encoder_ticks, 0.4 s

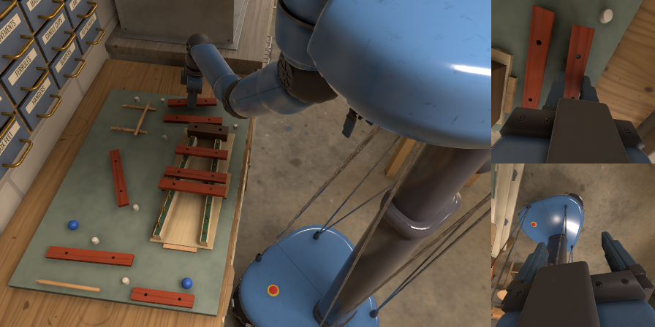R joints 4 -40 142 0 -102 0, 196 -224 97, 0 0 -100, -7 -100 0, 94. L joints -13 36 52 -9 -84 71, 647 123 52, 10 15 -98, 84 -54 0, 29. Torso joints 740. Base. Camera -205 588 930, 47 -40 -79, -61 -79 4
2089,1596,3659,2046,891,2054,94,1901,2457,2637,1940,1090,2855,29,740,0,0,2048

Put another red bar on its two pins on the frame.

2089,1596,3659,2046,890,2053,94,1929,2297,2987,1944,908,2761,0,740,0,0,2048
